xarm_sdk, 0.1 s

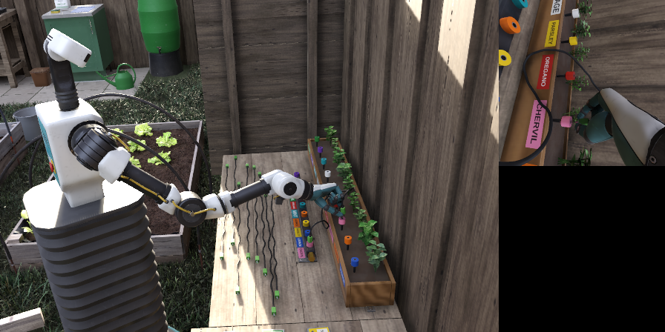R 687 -468 145, 40 -62 -68, 90 41 16, 0, tips 13 37 124, 17 58 125, 7 45 62, -10 43 56, -22 42 51. Base. Camera -222 -1542 1066, 42 78 -47, 86 -50 -6
arm.set_servo_cartesian([687.3, -467.6, 145.0, 167.1, 45.9, 105.2])
arm.set_gripper_position(0)
arm.move_thumb(13.1, 36.7, 123.7)
arm.move_index(16.7, 58.0, 125.1)
arm.move_middle(6.9, 45.4, 62.2)
arm.move_ring(-10.2, 42.7, 56.2)
arm.move_little(-22.1, 42.1, 51.0)
base.move(0.0, 0.0, 0.0)

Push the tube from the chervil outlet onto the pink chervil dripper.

arm.set_servo_cartesian([687.7, -467.0, 145.9, 168.1, 44.1, 106.1])
arm.set_gripper_position(5)
arm.move_thumb(18.1, 63.1, 112.5)
arm.move_index(21.1, 31.5, 112.3)
arm.move_middle(6.8, 45.4, 62.1)
arm.move_ring(-10.5, 42.1, 55.8)
arm.move_little(-21.7, 42.2, 51.0)
